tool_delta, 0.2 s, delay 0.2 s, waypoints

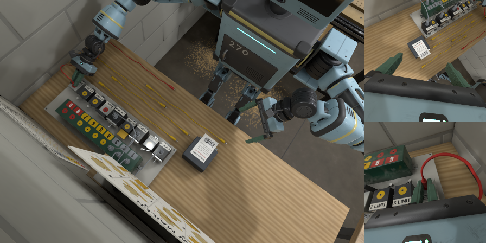R -439 1076 557, -52 53 -67, -79 -1 61, 11. L 288 810 274, -59 81 -8, -12 1 99, 110. Base. Camera 1140, 7 94 33, 100 -7 0

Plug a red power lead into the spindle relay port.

R498499500501496499514 L503499501500500500500 B500500500
